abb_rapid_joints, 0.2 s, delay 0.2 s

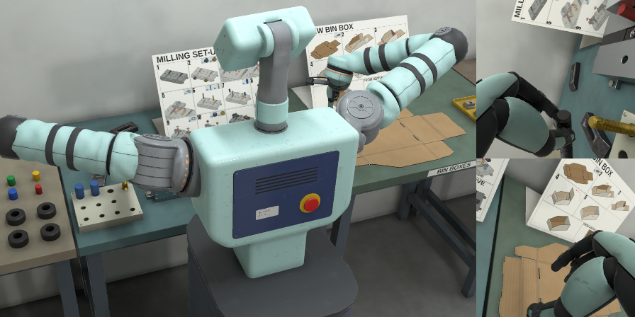R joints 118 97 -130 130 -149 74 -98, 420 -390 201, 0 0 -100, 81 -58 0, 29, tips 13 11 104, 13 68 105, 5 36 62. L joints 72 78 -97 143 28 -86 105, 415 240 143, 38 27 -88, -89 38 -26, 3, tips 13 -29 104, 13 -50 105, 5 -38 52. Torso joints 291. Base. Camera -892 449 1135, 74 -31 -60, -36 -93 4
T_ROB_R: MoveAbsJ [117.8,97.1,-130.2,129.8,-148.7,74.0,-98.1], vmax, fine, tool0;
T_ROB_R: g_MoveTo 29.0;
T_ROB_R: Set_thumb [12.6,10.5,104.3];
T_ROB_R: Set_index [13.2,67.9,105.4];
T_ROB_R: Set_middle [5.3,36.4,62.0];
T_ROB_L: MoveAbsJ [71.9,78.3,-96.8,142.7,28.2,-86.4,105.4], vmax, fine, tool0;
T_ROB_L: g_MoveTo 2.9;
T_ROB_L: Set_thumb [13.1,-28.6,103.8];
T_ROB_L: Set_index [13.4,-50.2,104.8];
T_ROB_L: Set_middle [5.5,-38.0,52.3];
Set_torso [290.8];
Set_base [0.0,0.0,0.0];

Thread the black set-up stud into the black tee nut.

T_ROB_R: MoveAbsJ [117.8,97.1,-130.2,129.8,-148.7,74.1,-98.1], vmax, fine, tool0;
T_ROB_R: g_MoveTo 29.1;
T_ROB_R: Set_thumb [12.7,11.0,104.3];
T_ROB_R: Set_index [13.2,68.1,105.4];
T_ROB_R: Set_middle [5.3,36.6,61.8];
T_ROB_L: MoveAbsJ [66.0,86.0,-93.7,140.8,15.1,-70.6,123.1], vmax, fine, tool0;
T_ROB_L: g_MoveTo 0.0;
T_ROB_L: Set_thumb [14.9,-47.7,96.3];
T_ROB_L: Set_index [17.1,-31.3,96.7];
Set_base [-0.2,-0.2,0.0];
